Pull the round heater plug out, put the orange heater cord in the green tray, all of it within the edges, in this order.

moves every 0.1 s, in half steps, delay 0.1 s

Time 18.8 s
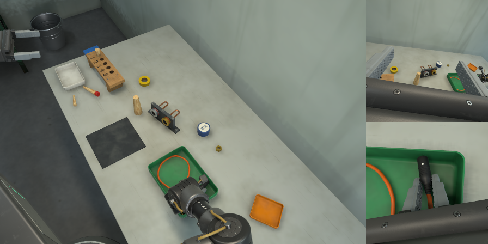C555 R525766359542576550578497438018e532674287 L383659442595514529530495405110e286699408

hold
hold
R498500490
R498500484500500500515
R504500488494500494500
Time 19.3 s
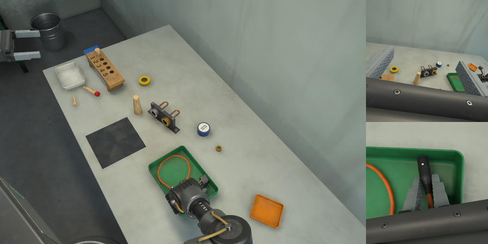C555 R525766358542576550578497438018e532674286 L383659442595514529530495405110e286699408

R508500500490500490500
R510498508
R512498512496500496500
R516492512494500492500
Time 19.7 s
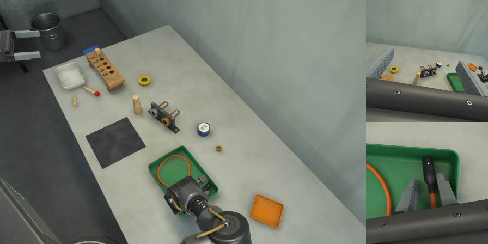C555 R527766358545576546578491438034e531673290 L383659443595514529530495405110e286699408

R520486511492500488500
R522482513494500490503
R520480513
R516470510
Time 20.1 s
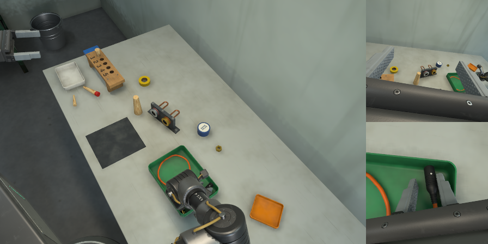C555 R531764361550575543577484439037e529671293 L383659442595514529530495405110e286699408

R510456504
R506436500
R500422498500500500508e496438492
R494410492508500498500
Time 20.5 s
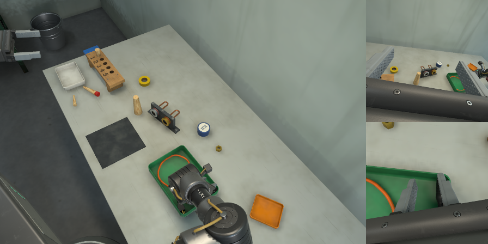C555 R532754362550575543577484439043e529662291 L384658442595514529530495405110e286699408

R485404482518500497510
R475406471526498497500
R469412463528498497507
R465422459526498497500
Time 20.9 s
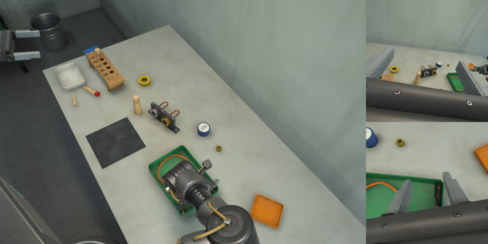C555 R529735358550568553578491438061e531652282 L383659442595514529530495405110e286699408

R465434463524498497504e493454476
R469448469520500497500e490458490
R477464477514500498500
R488480486
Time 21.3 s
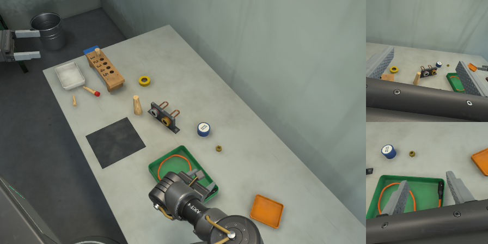C555 R522723351551559563578499438066e530645279 L383659442595514529530495405110e286699408

hold
R500500500500500500500
hold
hold
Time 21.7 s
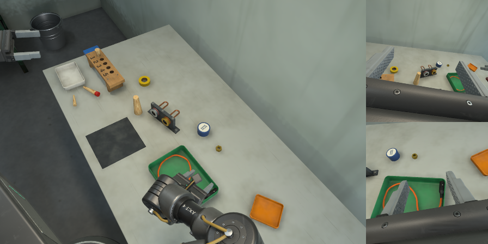C555 R521721349551557564578500438066e529643279 L384658442595514529530495405110e286699408

hold
hold
hold
hold
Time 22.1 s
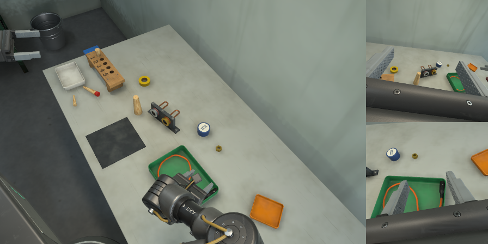C555 R521721349551557564578500438066e529643279 L383658442595514529530495405110e286699408

hold
hold
hold
hold
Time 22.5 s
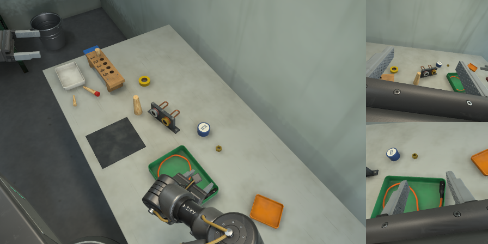C555 R521721350551557564578500438066e529643279 L383658442595514529530495405110e286699408

done
